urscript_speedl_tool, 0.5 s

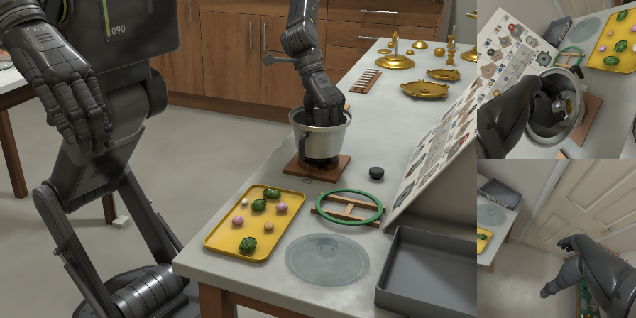R -219 264 615, 0 100 0, 76 0 -65, 96, tips 15 -12 123, 21 106 124, 4 106 125, -13 107 122, -28 104 102. L 173 495 1092, -1 100 1, -51 -1 86, 27, tips 15 -26 124, 24 -67 125, 7 -68 125, -10 -40 66, -21 -39 59. Base. Camera 584, -1 46 89, 100 3 0

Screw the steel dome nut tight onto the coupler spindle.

speedl(in_tool([-0.001, 0.000, 0.000, 0.00, 0.00, 0.00]), a=5) # right
rq_move(0) # right
set_thumb([0.000, 0.000, 0.000]) # right
set_index([0.000, 0.000, 0.000]) # right
set_middle([0.000, 0.000, 0.000]) # right
set_ring([0.000, 0.000, 0.000]) # right
set_little([0.000, 0.000, 0.000]) # right
speedl(in_tool([0.001, -0.003, 0.000, 0.00, 0.01, -1.99]), a=5) # left
rq_move(184) # left
set_thumb([0.000, 0.000, 0.000]) # left
set_index([0.000, 0.000, 0.000]) # left
set_middle([0.000, 0.000, 0.000]) # left
set_ring([0.000, 0.000, 0.000]) # left
set_little([0.000, 0.000, 0.000]) # left
set_base([0.000, 0.000, 0.000])
